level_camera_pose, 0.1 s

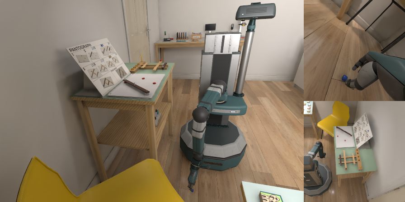R 223 1118 776, 0 100 0, -60 0 -80, 20, tips 15 22 124, 16 72 125, 6 43 74. Base. Camera 1174, -3 46 89, 100 7 0
R556779444500600500440500420020t500500500i500500500m500500500 B500500500

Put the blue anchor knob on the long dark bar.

R556780444500600500440500420021i500501500
